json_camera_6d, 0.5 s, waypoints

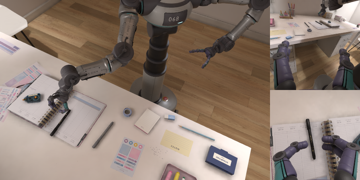R -320 82 817, -46 80 40, -84 -54 11, 21, tips 0 -17 84, 8 16 84, -8 16 84. L 299 -150 962, -87 46 -17, -49 -76 42, 83, tips 0 50 96, 8 -49 97, -8 -49 97. Camera 825, 3 -58 -81
{"right": {"position": [-0.320, 0.082, 0.817], "rotation": [-0.304, 0.280, -0.910, -0.836, -0.536, 0.115], "gripper": 0.021, "thumb": [0.000, -0.017, 0.084], "index": [0.008, 0.016, 0.084], "middle": [-0.008, 0.016, 0.084]}, "left": {"position": [0.299, -0.150, 0.962], "rotation": [-0.066, -0.452, -0.889, -0.486, -0.764, 0.424], "gripper": 0.083, "thumb": [0.000, 0.050, 0.096], "index": [0.008, -0.049, 0.097], "middle": [-0.008, -0.049, 0.097]}}

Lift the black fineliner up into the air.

{"right": {"position": [-0.322, 0.108, 0.853], "rotation": [-0.304, 0.280, -0.911, -0.836, -0.537, 0.114], "gripper": 0.021, "thumb": [0.000, -0.017, 0.084], "index": [0.008, 0.015, 0.085], "middle": [-0.008, 0.015, 0.085]}, "left": {"position": [0.297, -0.127, 0.993], "rotation": [-0.066, -0.452, -0.889, -0.486, -0.764, 0.424], "gripper": 0.083, "thumb": [0.000, 0.050, 0.096], "index": [0.008, -0.049, 0.097], "middle": [-0.008, -0.049, 0.097]}}
